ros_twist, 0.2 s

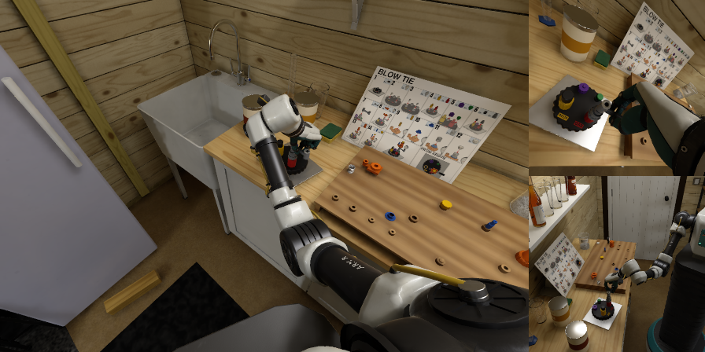R 552 -341 1043, 6 -1 -100, 25 -97 3, 6, tips 15 36 124, 24 58 126, 7 58 125, -10 43 56, -22 42 51. Base. Head -21 48. Camera 66 -32 1548, 62 -24 -75, -36 -93 0

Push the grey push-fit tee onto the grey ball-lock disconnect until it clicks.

twist: {linear: {x: -0.002, y: -0.001, z: -0.009}, angular: {x: 0.00, y: 0.00, z: 0.00}}
gripper: {position: 0.000}
thumb: {thumb_x: -0.009, thumb_y: -0.068, thumb_z: 0.023}
index: {index_x: 0.008, index_y: 0.035, index_z: 0.010}
middle: {middle_x: 0.002, middle_y: 0.034, middle_z: 0.014}
ring: {ring_x: 0.000, ring_y: 0.000, ring_z: 0.000}
little: {little_x: 0.000, little_y: 0.000, little_z: 0.000}
cmd_vel: {linear: {x: 0.000, y: 0.000}, angular: {z: 0.00}}
head: {pan: 0.00, tilt: 0.00}
